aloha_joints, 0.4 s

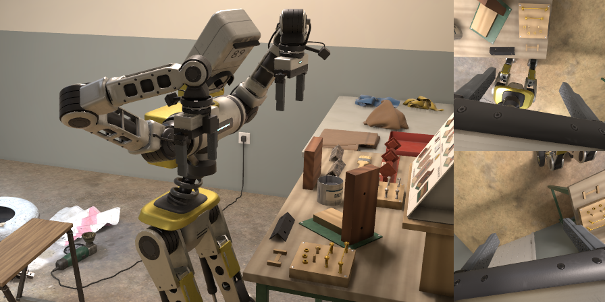R joints 18 122 12 110 -49 106 -156, 275 -375 1220, 0 0 -100, 0 100 0, 110. L joints 146 4 -102 70 145 -103 67, 341 -29 1294, 0 0 -100, 0 -100 0, 110. Torso joints 425. Base. Camera 944 -1358 1667, -49 81 -33, 86 51 0
[2.546, 0.065, -1.780, 1.226, 2.532, -1.790, 1.167, 1.00, 0.314, 2.133, 0.206, 1.916, -0.851, 1.844, -2.727, 1.00, 0.425, 0.000, 0.000, 0.000]

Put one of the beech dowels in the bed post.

[2.547, 0.064, -1.780, 1.226, 2.531, -1.791, 1.167, 1.00, 0.317, 2.131, 0.205, 1.917, -0.852, 1.844, -2.726, 1.00, 0.425, 0.000, 0.000, 0.188]
